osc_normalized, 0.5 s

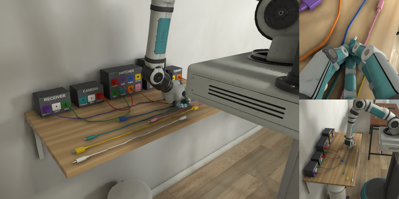R 468 -137 939, -1 -75 -66, -95 21 -23, 6, tips 0 -11 149, 11 -4 149, 9 9 151, -3 10 149, -10 -6 148. Base. Camera -161 588 1336, 71 -59 -38, -63 -77 1

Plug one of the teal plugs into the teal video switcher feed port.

[0.000, -0.003, 0.006, 0.000, 0.000, 0.000, 0.84, 0.000, 0.119, -0.073, -0.167, 0.054, -0.112, -0.101, -0.133, -0.114, 0.094, -0.135, -0.112, 0.161, 0.054, -0.109, 0.000, 0.000, 0.000]
